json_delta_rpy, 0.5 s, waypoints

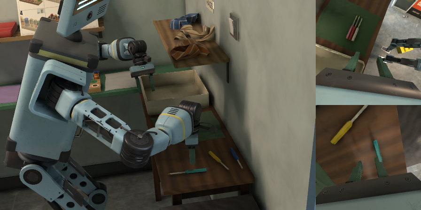R 499 -247 49, 0 0 -100, -17 -99 0, 37. L 377 209 152, 9 -48 -87, -99 -17 -1, 51. Base. Camera 254 -1623 994, 8 89 -45, 99 -13 -8

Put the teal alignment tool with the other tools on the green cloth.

{"right": {"position": {"x": 0.3, "y": -34.0, "z": -30.9}, "rotation": {"roll": -0.4, "pitch": 0.1, "yaw": 6.0}}, "left": {"position": {"x": 0.0, "y": 0.1, "z": 0.0}}}
